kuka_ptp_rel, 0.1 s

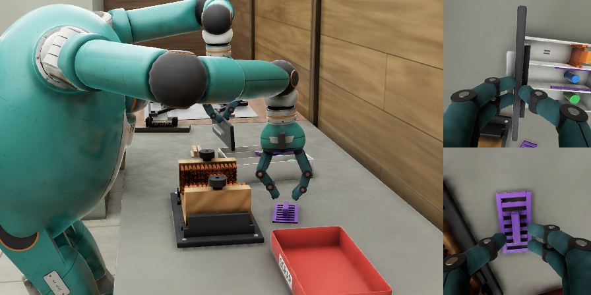R joints 76 78 -62 111 -97 82 -114, 467 -296 51, 6 -2 -100, 97 -25 7, 25, tips 0 -22 146, 12 21 147, -12 20 147. L joints 111 39 -73 113 -83 93 108, 371 3 152, 5 6 -100, 99 16 5, 3, tips 0 11 144, 12 -9 146, -12 -9 146. Torso joints 445. Base. Camera 198 -1494 473, 11 96 -26, 99 -12 -1

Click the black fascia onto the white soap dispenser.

R: PTP_REL {A1 -0.01, A2 0.04, A3 0.01, A4 0.06, A5 0.00, A6 -0.01, A7 0.03}
R: GRIP(24.9)
L: PTP_REL {A1 -0.38, A2 -0.43, A3 -0.55, A4 0.49, A5 -1.07, A6 -0.51, A7 0.23}
L: GRIP(0.0)
